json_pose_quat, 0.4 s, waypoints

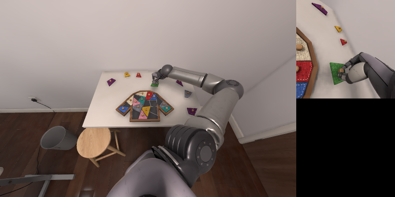R 472 -424 56, 0 0 -100, 98 -22 0, 4, tips 13 26 104, 13 49 105, 6 37 58, -8 34 52. Base. Head -40 55. Camera 105 -49 602, 43 -36 -82, -64 -77 0
{"arm": {"position": [0.472, -0.424, 0.056], "rotation": [0.001, -0.781, -0.625, -0.001], "gripper": 0.004, "thumb": [0.013, 0.026, 0.104], "index": [0.013, 0.049, 0.105], "middle": [0.006, 0.037, 0.058], "ring": [-0.008, 0.034, 0.052]}, "base": [0.000, 0.000, 0.000], "head": [-0.699, 0.967]}

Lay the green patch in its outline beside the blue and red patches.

{"arm": {"position": [0.421, -0.372, 0.082], "rotation": [0.002, -0.925, -0.379, -0.002], "gripper": 0.000, "thumb": [0.013, 0.033, 0.103], "index": [0.014, 0.042, 0.103], "middle": [0.006, 0.036, 0.057], "ring": [-0.008, 0.035, 0.050]}, "head": [-0.697, 0.967]}
